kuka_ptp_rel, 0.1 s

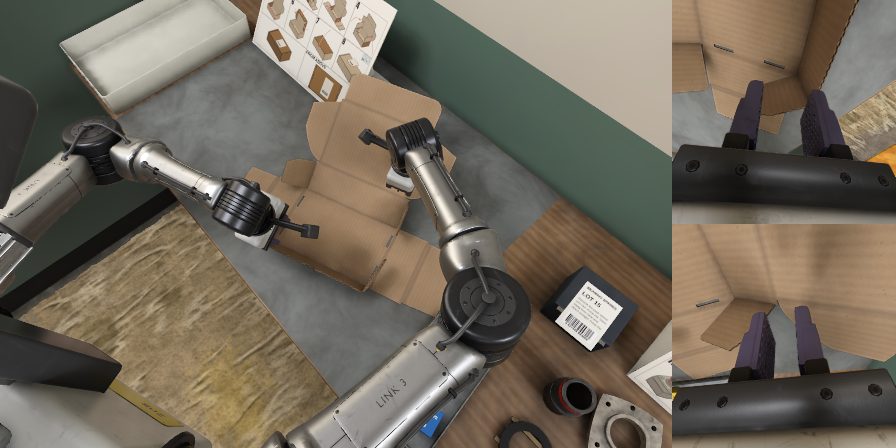R joints 89 29 -101 73 85 -70 -45, 669 -192 123, 19 0 -98, 98 2 19, 22. L joints 70 18 -82 114 56 -99 2, 445 -4 123, 29 -1 -96, -96 -2 -29, 36. Torso joints 362. Base. Camera 193 -299 878, 38 23 -90, 48 -88 -2

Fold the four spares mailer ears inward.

R: PTP_REL {A1 -0.54, A2 0.62, A3 -0.01, A4 -0.19, A5 -0.45, A6 0.68, A7 -0.60}
L: PTP_REL {A1 -0.60, A2 -2.09, A3 -1.89, A4 0.52, A5 -3.18, A6 -1.21, A7 2.84}
